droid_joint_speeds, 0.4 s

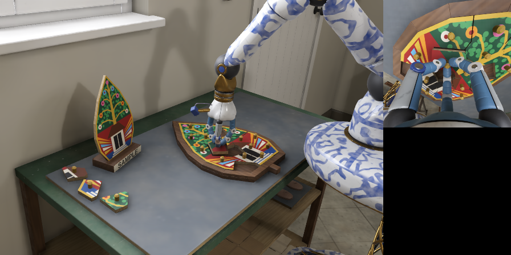R joints -44 40 -20 109 22 35 73, 452 214 69, 0 1 -100, 46 -89 0, 7, tips 0 -11 146, 11 6 146, -10 6 146. Torso joints 509. Base. Camera -149 1094 653, 56 -69 -45, -75 -65 6

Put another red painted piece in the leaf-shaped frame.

[0.02, 0.05, 0.03, 0.00, 0.02, -0.05, -0.02, 1.00, 0.000, 0.000, 0.000, 0.000, 0.000, 0.000, 0.000, 0.000, 0.000, 0.000, 0.000, 0.000, 0.000]
